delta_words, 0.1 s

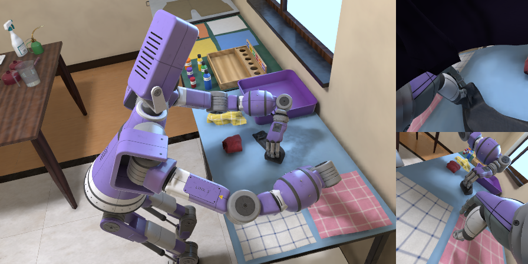R 257 1022 781, 0 100 0, -20 0 98, 48, tips 15 15 124, 21 78 126, 4 79 125, -12 79 122. L 182 1059 1017, -7 97 -24, 42 24 87, 3, tips 16 -40 122, 21 -58 124, 4 -59 124, -13 -57 121. Base. Camera 1876, -9 66 75, 99 13 0

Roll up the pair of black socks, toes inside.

R open 1t500500500i500500500m500500500r500500500 L right 7 away 12 tipnear 5 ccw 4 tipleft 2 close 3t500497499i500502499m500500499r500500500 B500500500
